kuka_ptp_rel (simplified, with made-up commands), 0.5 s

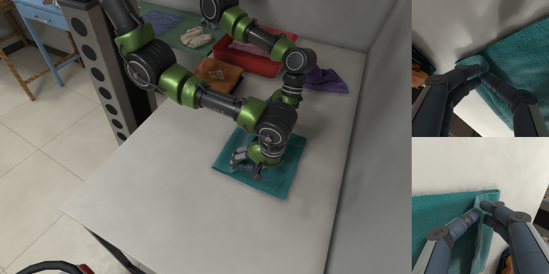R joints 5 20 71 7 -86 169, 514 -253 52, -58 3 -82, -81 -14 57, 0, tips 0 -8 147, 12 8 149, -12 8 147. L joints -23 26 60 22 -74 163, 524 -31 50, -47 2 -88, 65 -67 -36, 0, tips 0 9 144, 12 -7 145, -12 -5 147. Torso joints 709. Base. Camera 604 -670 659, -28 59 -76, 90 43 0

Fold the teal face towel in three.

R: PTP_REL {A1 -0.20, A2 3.21, A3 -7.58, A4 -0.21, A5 3.46, A6 -0.21}
R: GRIP(0.3)
L: PTP_REL {A1 -0.02, A2 1.02, A3 -3.75, A4 -0.75, A5 4.39, A6 -0.63}
